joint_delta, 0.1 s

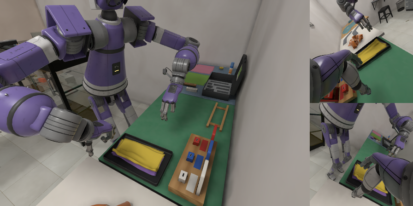R joints 64 75 -60 103 114 -79 -84, 332 -295 928, -11 -3 -99, -26 97 0, 80, tips 15 -1 125, 24 94 125, 6 94 125, -10 41 66. L joints 83 44 -82 116 69 -51 -5, 404 21 930, 4 0 -100, -25 97 -1, 80, tips 15 1 125, 24 -94 125, 6 -94 125, -10 -40 66. Torso joints 481. Base. Camera 737 -425 1351, -57 61 -55, 73 68 -2

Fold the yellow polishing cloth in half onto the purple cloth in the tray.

R503502503496503492499499t500501500i500500500m500500500r500500500 L500514502507511499491499t500500500i500500500m500500500r500500499 B500500500
